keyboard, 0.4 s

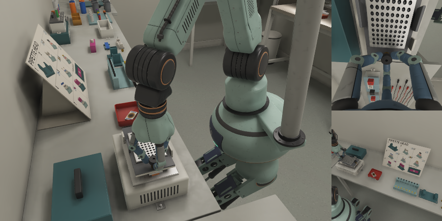R -30 456 423, -1 100 0, 99 1 -14, 20, tips 0 -19 146, 16 9 146, -15 9 146. Base. Camera 587, 0 59 81, 100 0 0

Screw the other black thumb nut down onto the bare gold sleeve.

> k1 e48 x15 thumb 0 3 -2 index -4 -2 -2 middle 3 -2 -3
